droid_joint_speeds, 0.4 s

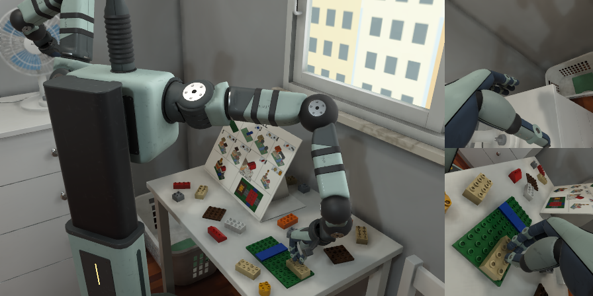R joints 123 79 -70 87 -68 -33 -123, 64 -503 49, 0 1 -100, 56 83 1, 3, tips 13 32 105, 20 47 106, 5 47 105, -8 34 56. L joints 157 -2 -95 132 -73 -26 -45, 276 427 405, 0 0 -100, -100 0 0, 81, tips 13 10 103, 18 -89 104, 3 -90 105, -11 -90 102. Torso joints 736. Base. Camera -792 -671 792, 82 38 -43, 41 -91 -1

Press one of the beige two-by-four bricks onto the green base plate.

[0.04, 0.17, 0.17, -0.17, 0.18, -0.11, 0.00, 0.96, 0.000, 0.000, 0.000, 0.000, 0.000, 0.000, 0.000, 0.000, 0.000, 0.000, 0.000, 0.000, 0.00, -0.03, 0.00, 0.01, 0.00, 0.00, 0.01, 0.00, 0.000, 0.000, 0.000, 0.000, 0.000, 0.000, 0.000, 0.000, 0.000, 0.000, 0.000, 0.000, -0.001, 0.000, 0.000, 0.000]
